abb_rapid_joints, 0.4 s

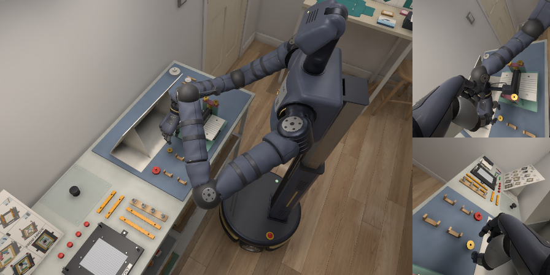R joints 44 1 -50 77 46 -71 -20, 531 114 109, -1 -1 -100, 34 94 -1, 20, tips 14 22 124, 15 71 126, 6 43 74, -10 40 66, -22 39 59. L joints 67 47 -48 119 84 -82 5, 461 120 342, 0 0 -100, -50 87 0, 34, tips 15 -23 125, 21 -72 125, 4 -71 126, -12 -72 122, -27 -74 109. Torso joints 827. Base. Camera 234 812 1194, 12 -56 -82, -97 -25 4
T_ROB_R: MoveAbsJ [43.9,0.9,-50.0,76.9,46.3,-70.8,-20.1], vmax, fine, tool0;
T_ROB_R: g_MoveTo 20.1;
T_ROB_R: Set_thumb [14.5,22.2,124.5];
T_ROB_R: Set_index [15.4,71.3,125.6];
T_ROB_R: Set_middle [6.4,43.3,74.1];
T_ROB_R: Set_ring [-9.6,40.0,65.8];
T_ROB_R: Set_little [-21.6,39.3,59.1];
T_ROB_L: MoveAbsJ [67.0,47.3,-47.9,119.3,84.4,-81.9,4.8], vmax, fine, tool0;
T_ROB_L: g_MoveTo 33.5;
T_ROB_L: Set_thumb [15.3,-23.0,124.9];
T_ROB_L: Set_index [21.3,-71.6,125.3];
T_ROB_L: Set_middle [3.8,-71.3,125.6];
T_ROB_L: Set_ring [-12.3,-72.1,121.8];
T_ROB_L: Set_little [-27.3,-74.0,109.5];
Set_torso [827.5];
Set_base [0.0,0.0,0.0];

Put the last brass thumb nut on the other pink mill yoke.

T_ROB_R: MoveAbsJ [43.3,-1.2,-54.3,67.5,41.7,-59.6,-14.2], vmax, fine, tool0;
T_ROB_R: g_MoveTo 20.2;
T_ROB_R: Set_thumb [14.6,22.0,124.5];
T_ROB_R: Set_index [15.4,71.1,125.6];
T_ROB_R: Set_little [-21.4,39.3,59.3];
T_ROB_L: MoveAbsJ [67.1,47.3,-47.9,119.3,84.5,-82.0,4.9], vmax, fine, tool0;
T_ROB_L: g_MoveTo 34.1;
T_ROB_L: Set_thumb [15.4,-23.2,124.9];
T_ROB_L: Set_middle [3.8,-72.0,125.6];
T_ROB_L: Set_ring [-12.3,-72.0,121.8];
T_ROB_L: Set_little [-27.3,-73.8,109.5];
